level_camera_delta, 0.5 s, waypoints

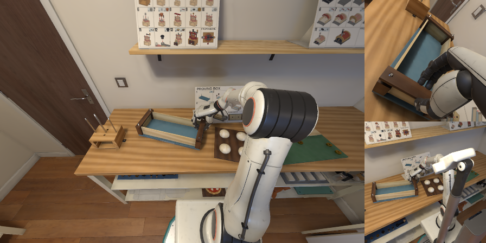R 128 609 574, 0 100 2, -95 0 32, 30, tips 21 37 177, 34 88 178, 8 89 178, -14 61 79, -31 60 72. Base. Head 0 44. Camera 1615, 0 70 72, 100 0 0

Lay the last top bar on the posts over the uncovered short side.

R500506500500500500485t504534489i498484495m499485494r500500500l501500500 B500500500
